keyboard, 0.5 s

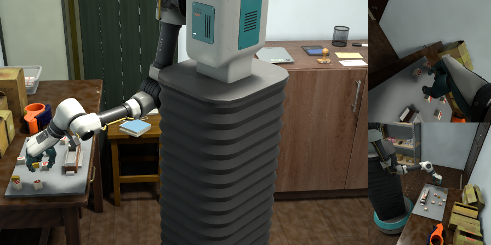R -446 886 1392, -12 95 27, -89 1 -45, 22, tips 15 21 124, 15 72 126, 6 43 74, -10 40 66, -21 39 59. Base. Camera 1712, 1 46 89, 100 -1 0

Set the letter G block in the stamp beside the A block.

> a7 f6 s19 i1 q3 j1
